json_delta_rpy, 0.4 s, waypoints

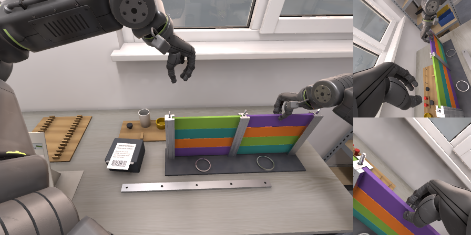R 688 -15 221, 7 3 -100, 81 58 8, 4, tips 13 27 104, 20 44 105, 5 43 105, -9 36 47, -19 35 43. L 461 248 393, 7 12 -99, -91 41 -1, 17, tips 13 -24 105, 20 -54 106, 6 -54 106, -8 -34 55, -18 -33 50. Base. Head 32 41. Camera 125 46 604, 63 40 -66, 53 -85 0

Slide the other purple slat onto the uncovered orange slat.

{"right": {"position": {"x": 0.2, "y": -0.1, "z": 0.0}, "grip": 0.00, "thumb": {"thumb_x": 2.5, "thumb_y": 17.0, "thumb_z": -6.6}, "index": {"index_x": -2.0, "index_y": -6.9, "index_z": -2.9}, "middle": {"middle_x": -0.9, "middle_y": -8.0, "middle_z": -5.1}, "ring": {"ring_x": 0.8, "ring_y": -0.6, "ring_z": -0.4}, "little": {"little_x": 0.3, "little_y": 0.0, "little_z": 0.0}}, "left": {"position": {"x": -16.2, "y": 13.4, "z": -10.9}, "rotation": {"roll": -6.8, "pitch": 3.7, "yaw": 15.0}, "grip": 0.23, "thumb": {"thumb_x": 0.1, "thumb_y": 0.7, "thumb_z": -0.9}, "index": {"index_x": -0.2, "index_y": -0.3, "index_z": -0.5}, "middle": {"middle_x": -1.0, "middle_y": -0.2, "middle_z": -0.9}, "little": {"little_x": 0.2, "little_y": 0.0, "little_z": 0.1}}, "base": {"forward": 0.1, "left": -0.5, "turn_left": 0.0}, "head": {"pan": -0.2, "tilt": 0.0}}
